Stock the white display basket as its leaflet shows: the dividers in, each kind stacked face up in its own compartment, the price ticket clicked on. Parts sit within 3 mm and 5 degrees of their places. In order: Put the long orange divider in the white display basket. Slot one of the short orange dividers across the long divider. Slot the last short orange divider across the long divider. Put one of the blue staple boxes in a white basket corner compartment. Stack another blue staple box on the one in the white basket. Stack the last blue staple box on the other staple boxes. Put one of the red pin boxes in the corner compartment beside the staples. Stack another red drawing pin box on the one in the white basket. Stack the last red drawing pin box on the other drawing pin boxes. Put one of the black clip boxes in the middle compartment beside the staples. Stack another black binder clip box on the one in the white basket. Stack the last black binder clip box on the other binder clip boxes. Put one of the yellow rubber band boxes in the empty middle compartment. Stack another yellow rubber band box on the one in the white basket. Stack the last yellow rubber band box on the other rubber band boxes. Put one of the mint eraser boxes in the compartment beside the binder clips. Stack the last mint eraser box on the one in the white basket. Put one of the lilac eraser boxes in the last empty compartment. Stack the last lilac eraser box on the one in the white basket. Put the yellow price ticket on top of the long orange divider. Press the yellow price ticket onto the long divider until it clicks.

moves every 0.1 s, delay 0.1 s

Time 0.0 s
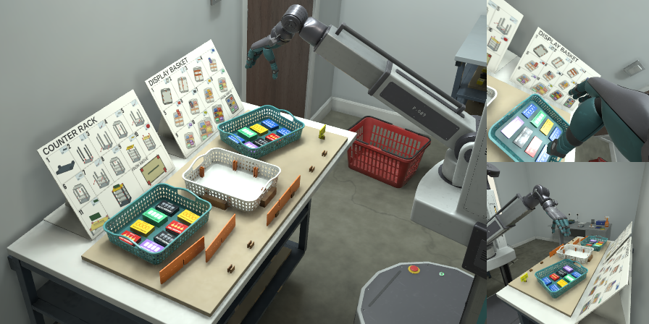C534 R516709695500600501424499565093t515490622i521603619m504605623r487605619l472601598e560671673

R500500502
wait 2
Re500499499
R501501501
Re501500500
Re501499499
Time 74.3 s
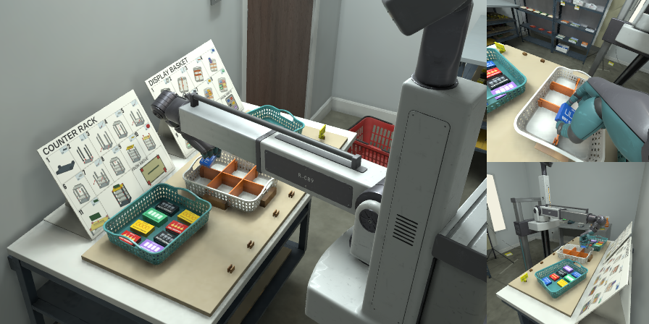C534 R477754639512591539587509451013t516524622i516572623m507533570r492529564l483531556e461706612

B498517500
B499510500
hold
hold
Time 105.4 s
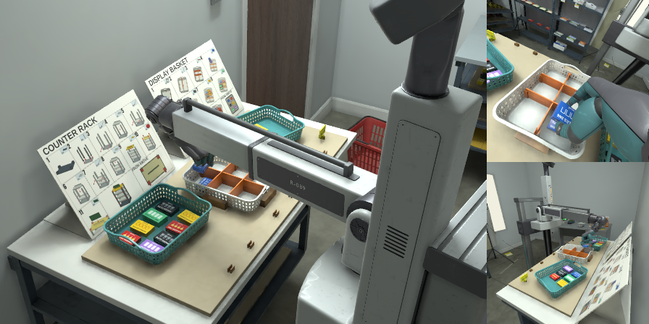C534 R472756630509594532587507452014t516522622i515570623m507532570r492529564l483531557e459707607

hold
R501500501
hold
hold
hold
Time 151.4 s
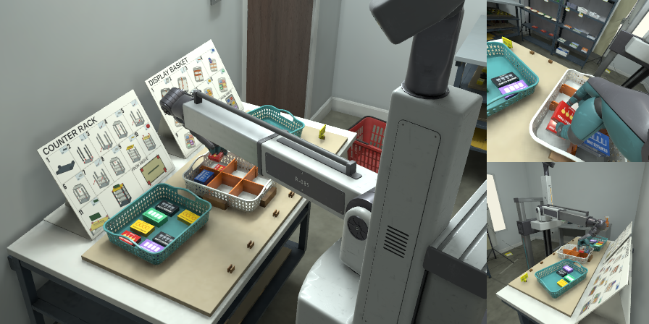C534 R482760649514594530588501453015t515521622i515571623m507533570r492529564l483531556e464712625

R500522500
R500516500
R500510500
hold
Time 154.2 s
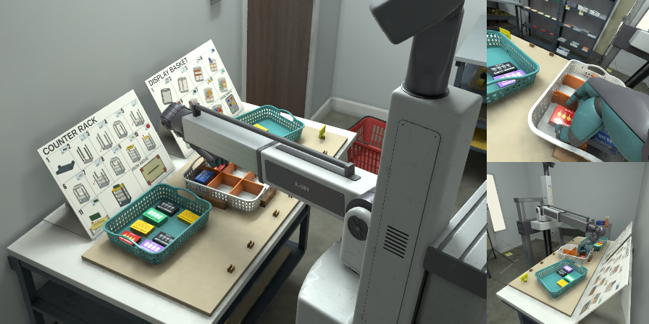C534 R482770649515594531588501453022t515518622i515577623m507533575r492529568l482531560e464721624

R500475500
R499466499501499501500t500501500i499501500
R495467491500491501500t501503500i500498500m500501505r500501503l500501502
R489474482498481501500t500503500i500497500m500501503
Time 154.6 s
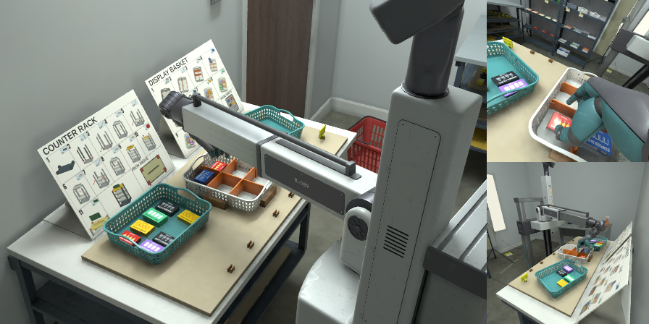C534 R482759648514594532589502455024t515517622i515579623m507533575r492529568l482531561e464712624

R481485471497470501500m500501503r500501503l501500506
R475494463496462501500m500501503r499501506l500501508
R473499459495458500500i500499500r499500505l500500505
R472500459495456500500m499501503r499501503l500501504
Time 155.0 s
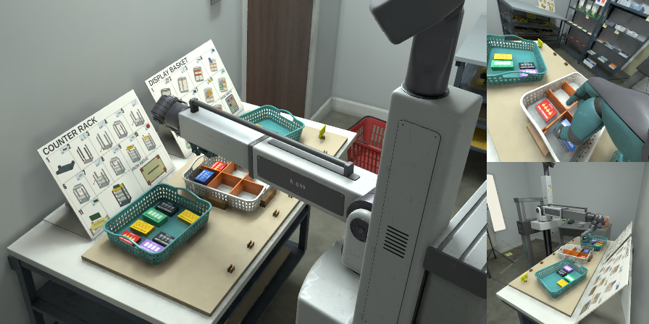C534 R472753635497596529600502502021t515519622i515577623m507534580r492531575l482531567e463705602

R472501459495456499500m499501503r500501502
R472501459496457498500m500501503l500501502
R471501460496457497500m500501503l500501502
R470501460496456497500m500501503
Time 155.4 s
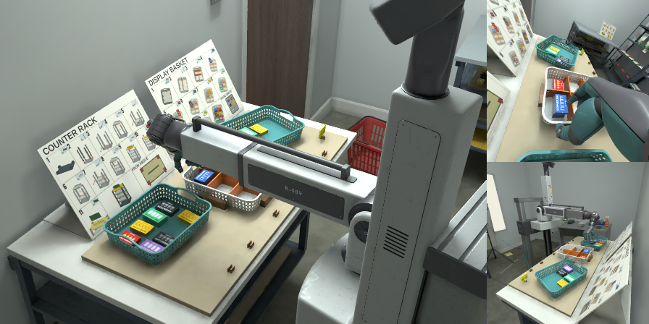C534 R459753616485598516578501563021t515519622i515576623m506535583r491532578l482532570e466704576

R470501460496456497500m500501503
R470501460497457497500
R470501460498457496500
R470501459499456496500
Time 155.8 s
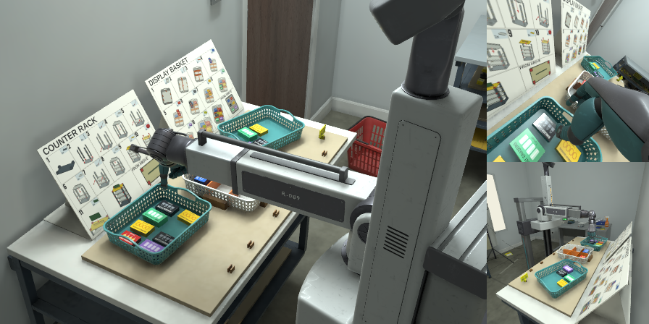C534 R446754598487599502523501597021t515519622i515576623m507536586r491532578l482532570e470703558

R470501459499456496500
R469501459500457496500
R469502459501457497500
R471502461501458497500
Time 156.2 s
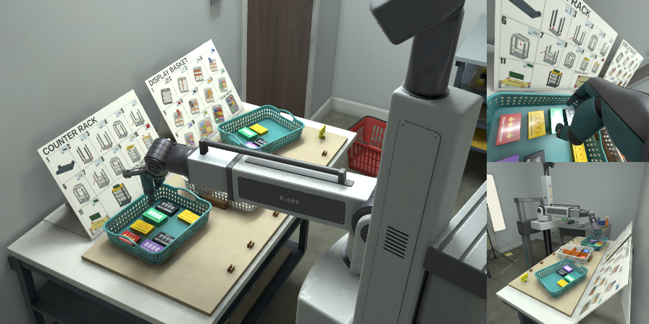C534 R434754581495600497467501594021t515519622i515576623m507536587r491532578l482532570e472702547

R475503466501464497500
R479505473501471499500
R485506482500480500500
R491504490499488500500
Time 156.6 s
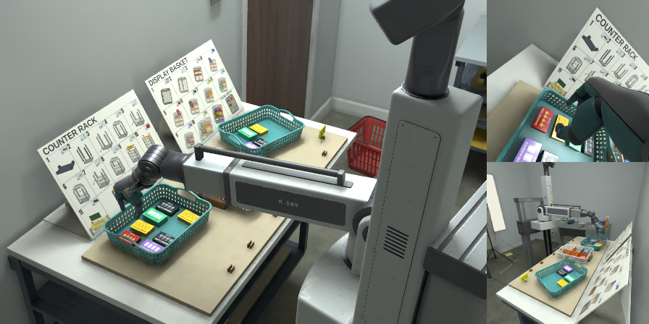C534 R423756565501600500420501560021t515519622i515576623m507536587r491532578l482532570e469703541

R496502497499494500500
R499501500
hold
hold
hold
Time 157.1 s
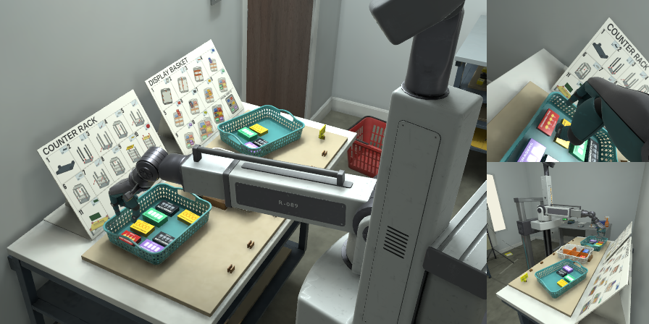C534 R421756563502600499416502554021t515519622i515576623m507536587r491532578l482532570e468704541

hold
hold
R501500503
hold
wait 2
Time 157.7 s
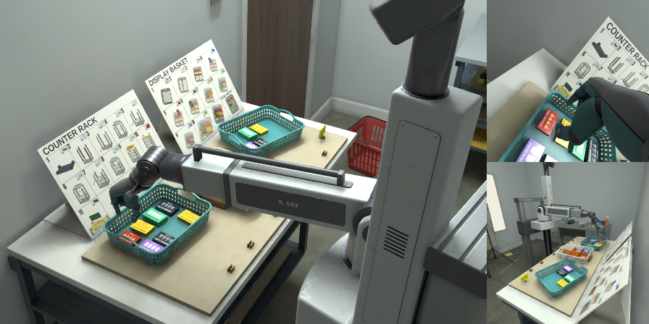C534 R421756564502600499416502554021t515519622i515576623m507536587r491532578l482532570e468704542

R500505501t500497500i500502500
R500511501t500493500i500506500
R501518502t500492500i500508500
R501523503
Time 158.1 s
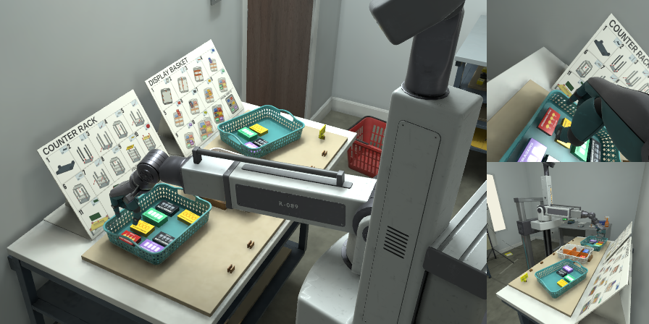C534 R421760564502600499416502554028t515515622i515580623m507536587r491532578l482532570e468706542

R501524502
R501524502
R500524501
R500523501
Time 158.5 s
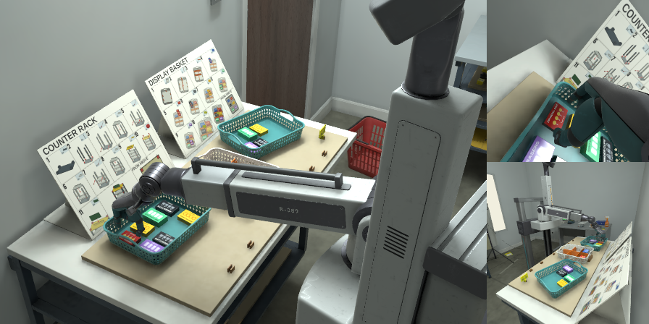C534 R421770564502600499416502554034t515511622i515584623m507536587r491532578l482532570e468715542

R500518501
R500512501
hold
hold
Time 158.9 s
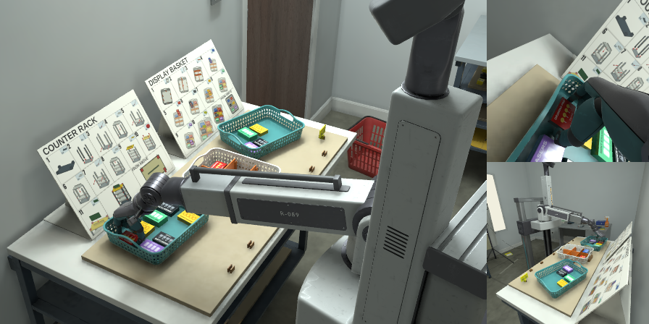C534 R421777564502600499416502554034t515511622i515584623m507536587r491532578l482532570e468721542

R501500501
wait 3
Rt500503500i500497500
Rt500504500i500496500
Ri500495500
Rt500499500i500498500
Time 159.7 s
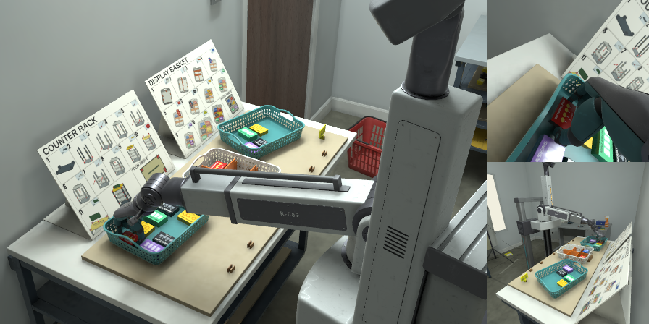C534 R421777564502600499416502554031t515513622i515582623m507536587r491532578l482532570e468722542

Rt501505499i501493500m500500499r500499498l501500499
Rt501512499i501487500m500498496r500499496l501499496
Rt501516498i501484499l502499496
Rm500498496r500499496l502499496
Rt501516497i501484499m500498496r500499496l502500496
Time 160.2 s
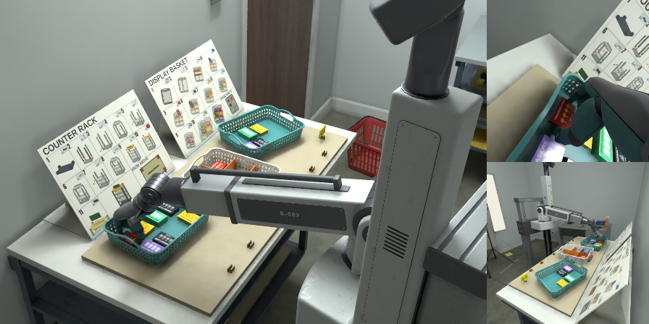C534 R421777564502600499416502554028t515514622i515580623m507534583r492531575l483531566e468722542

Rm500498496r500499496l501499496
Rm500499496r500499496l501499496
Rm500499496r500499496l500499496
Rm500499496r500499496
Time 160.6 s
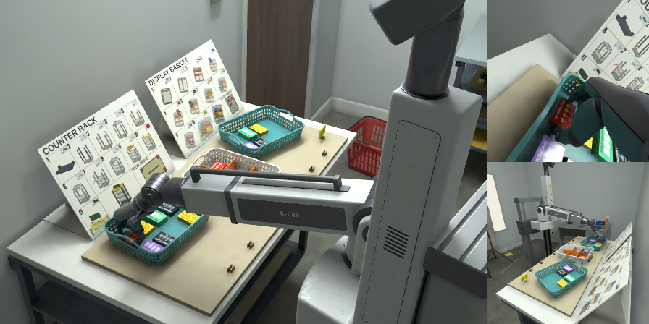C534 R421777564502600499416502554027t515514622i515580623m507532578r492529571l484530561e468722542

R500496501m500499496r500499496l500500498
R500490501m500499496r500499496l500501498
R500478501
R500465501i502483499m500500498r500500496
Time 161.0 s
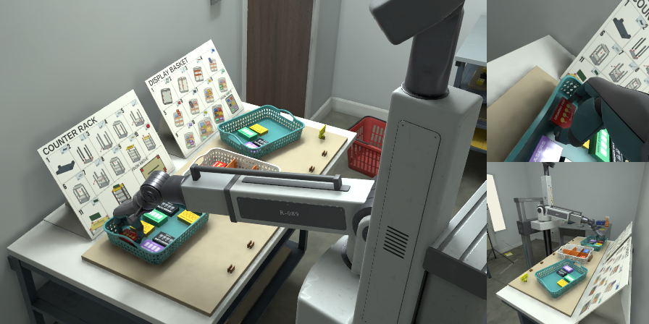C534 R421775564502600499416502554026t515514622i515580623m507531574r492528567l483530558e468720542

R501459503
R503460506500502500500m500501498
R509469516499507499500
R518480528498514498500
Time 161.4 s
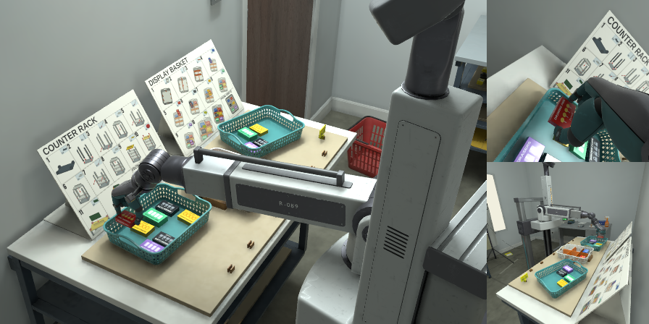C534 R422759565501600499417502555026t515514622i516580623m507531572r492528565l483531557e469706543

R525490538498519498500
R530497544498521498500
R532501546498522497500
R531501547498523497500
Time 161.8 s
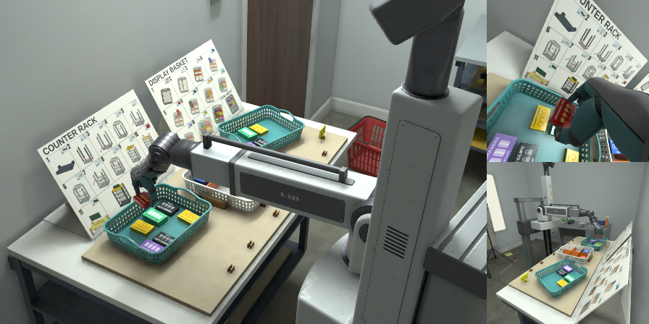C534 R434754582503600494436506577027t515514622i516580623m507532571r492528565l483531557e474701551

R531501547498523498500
R531501546498523498500
R532502546498523498500
R532502547498523498500
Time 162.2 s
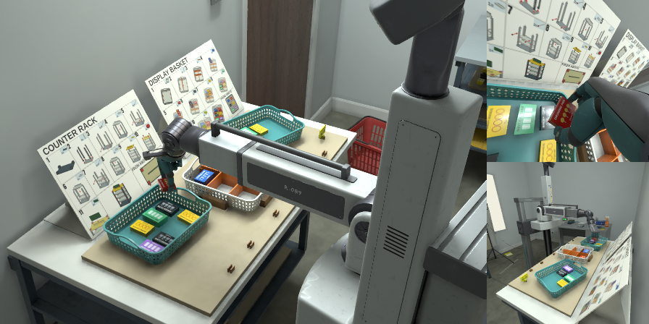C534 R448754601503599489466511593027t515514622i516580623m507532571r492528565l483531557e478700565

R532501547497522498500
R531501546497522499500
R531501546498523499500
R532502546498523499500
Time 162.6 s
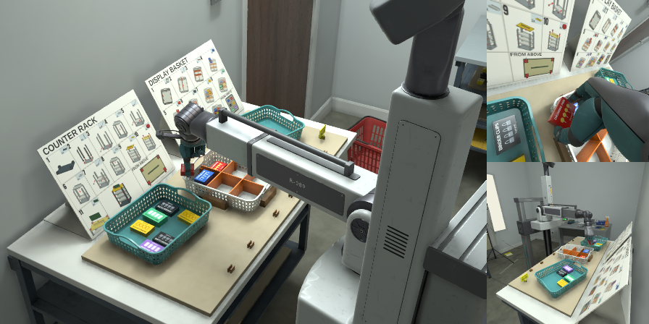C534 R462754620499599484499516599027t515514622i516580623m507532571r492528565l483531557e483700581

R532502546497523500500
R532502545497522500500
R529503541498520500500
R524504534499517500500
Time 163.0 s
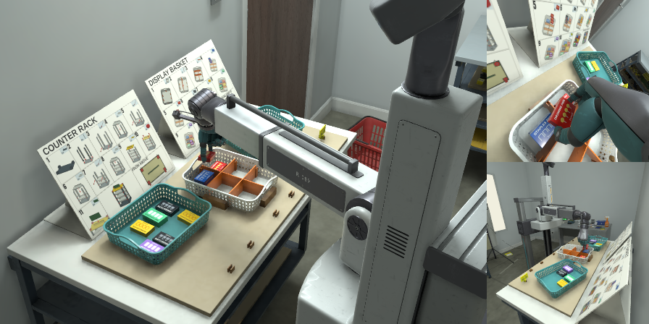C534 R475755639493598480531521593027t515514622i516580623m507532571r492528565l483531557e488700600

R517505525499512500500
R510504516499508500500
R505502508
R502500503
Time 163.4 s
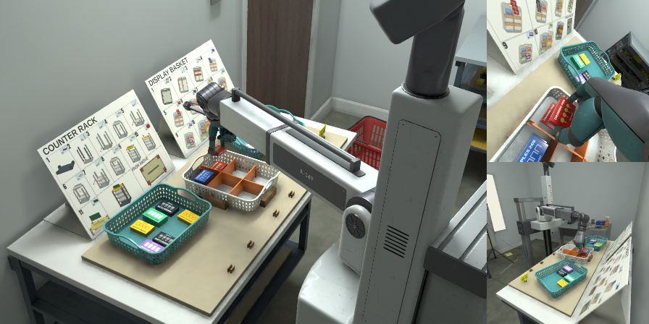C534 R482757648489597480545523586027t515514622i516580623m507532571r492528565l483531557e492701612

R500500501
hold
R500500500500501500500
hold
hold
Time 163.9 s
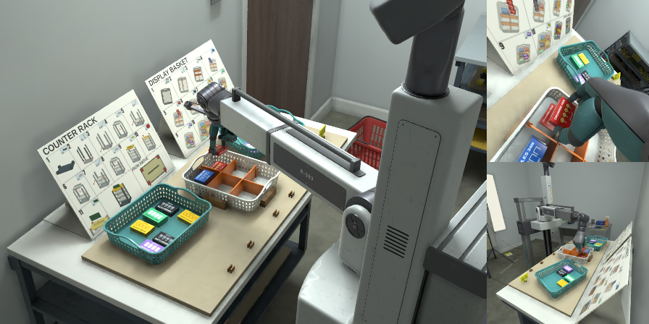C534 R482757649489597480547523586027t515514622i516580623m507532571r492528565l483531557e492701613

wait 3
R499500500
hold
hold
R500501500
R501506500501500499500
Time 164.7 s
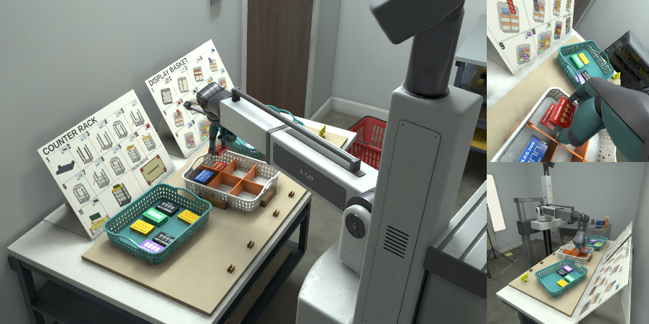C534 R482757649489597480547523585027t515514622i516580623m507532571r492528565l483531557e492701613

R501512499501501499500
R500520499501501499500
R500526500501501500500
R501522500
